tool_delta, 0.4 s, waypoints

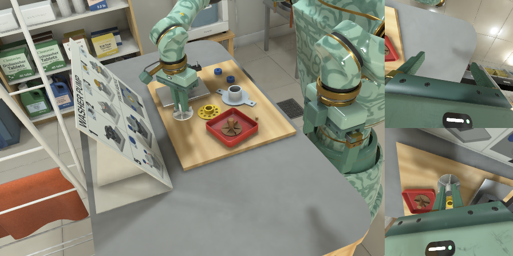R -95 566 747, 1 100 0, -75 1 67, 15. L 208 490 473, 0 100 0, 31 0 -95, 110. Base. Camera 658, -8 66 75, 99 11 0

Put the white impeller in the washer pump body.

R477520430499500499485 L500500500500500500500 B500500500
